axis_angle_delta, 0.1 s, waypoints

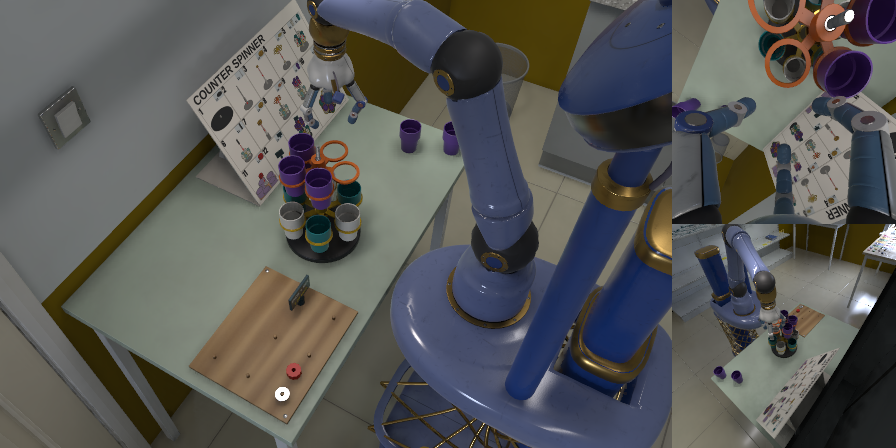R 479 -128 273, 1 1 -100, 99 17 1, 69, tips 0 -43 146, 37 21 147, -37 21 146. Base. Camera -34 688 1156, 32 -52 -79, -86 -50 -2

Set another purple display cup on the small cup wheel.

position: -2.2 -6.9 -4.1; rotation: -0.24 0.27 0.93 1.6; gripper: 7.0; thumb: 0.0 -0.1 0.0; index: 0.0 0.0 0.0; middle: 0.0 0.0 0.0
base: 0.0 0.0 0.0
